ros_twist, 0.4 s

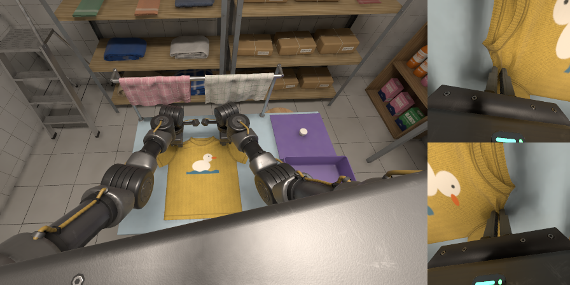R 546 -153 14, 0 0 -100, 99 -16 0, 6. L 578 44 14, 0 0 -100, -99 17 0, 7. Base. Head -12 60. Camera 113 -14 787, 49 -10 -87, -21 -98 0

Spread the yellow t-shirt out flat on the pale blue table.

right_twist: {linear: {x: 0.000, y: 0.002, z: 0.055}, angular: {x: -0.01, y: -0.05, z: 0.00}}
right_gripper: {position: 0.007}
left_twist: {linear: {x: -0.002, y: 0.001, z: 0.060}, angular: {x: 0.01, y: -0.04, z: 0.00}}
left_gripper: {position: 0.002}
cmd_vel: {linear: {x: 0.000, y: 0.000}, angular: {z: 0.000}}
head: {pan: 0.00, tilt: 0.00}
